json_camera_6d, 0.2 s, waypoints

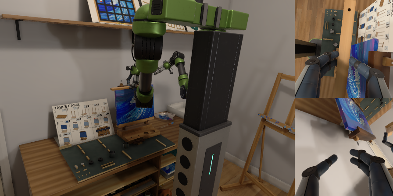R 68 -210 1677, -84 54 7, -10 -2 -99, 30, tips 0 -25 146, 12 23 146, -12 23 146. L -122 -83 1411, -32 95 4, -61 -24 75, 22, tips 0 19 144, 12 -20 147, -12 -20 147. Base. Camera 773, 6 -95 -29
{"right": {"position": [0.068, -0.210, 1.677], "rotation": [0.531, 0.844, -0.075, -0.103, -0.024, -0.994], "gripper": 0.030, "thumb": [0.000, -0.025, 0.146], "index": [0.012, 0.023, 0.146], "middle": [-0.012, 0.023, 0.146]}, "left": {"position": [-0.122, -0.083, 1.411], "rotation": [-0.724, -0.212, -0.656, -0.613, -0.237, 0.754], "gripper": 0.022, "thumb": [0.000, 0.019, 0.144], "index": [0.012, -0.020, 0.147], "middle": [-0.012, -0.020, 0.147]}, "base": [0.000, 0.000, 0.000]}

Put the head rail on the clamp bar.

{"right": {"position": [0.068, -0.210, 1.677], "rotation": [0.531, 0.844, -0.075, -0.102, -0.024, -0.994], "gripper": 0.030, "thumb": [0.000, -0.024, 0.146], "index": [0.012, 0.023, 0.146], "middle": [-0.012, 0.023, 0.146]}, "left": {"position": [-0.106, -0.141, 1.458], "rotation": [-0.732, -0.207, -0.649, -0.614, -0.211, 0.761], "gripper": 0.007, "thumb": [0.000, -0.005, 0.133], "index": [0.012, 0.003, 0.138], "middle": [-0.012, 0.001, 0.139]}, "base": [0.000, 0.000, 0.000]}
